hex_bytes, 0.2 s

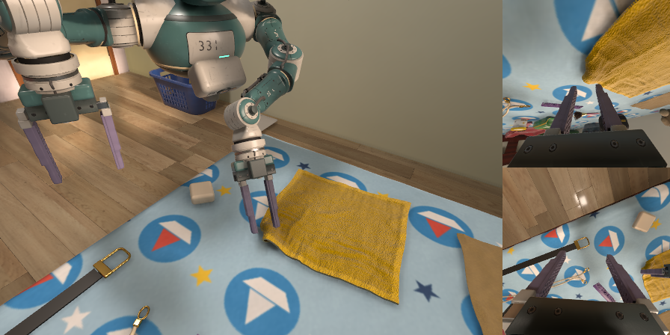R -258 262 357, 0 100 0, 88 0 47, 80. L 40 413 382, 23 81 -54, 95 -5 32, 36. Camera 466, 2 58 82, 100 -3 0

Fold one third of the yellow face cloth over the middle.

80080080080080080000080580080C8008008008B8
